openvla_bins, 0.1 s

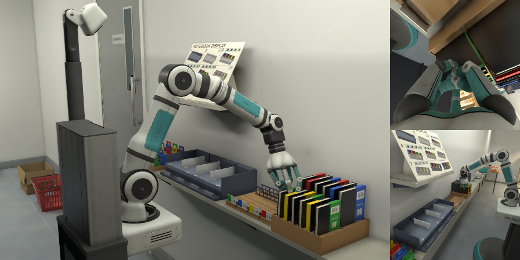R 331 225 1464, 21 97 -13, 50 -23 -83, 21, tips 0 -3 144, -14 4 117, 14 23 149, -11 23 147, 20 7 91. Base. Camera 637, -2 -98 -19

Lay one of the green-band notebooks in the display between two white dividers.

128 122 127 128 128 128 9 128 128 128 128 128 128 128 128 128 128 128 128 128 128 128 128 128 128
